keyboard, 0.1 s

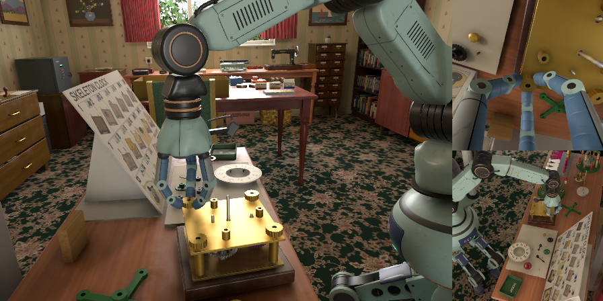R -72 266 504, 0 100 -1, -6 -1 -100, 19, tips 0 -18 146, 16 9 147, -15 8 146. Base. Camera 360, -1 33 94, 100 2 0

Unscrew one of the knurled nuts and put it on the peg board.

> q12 x15
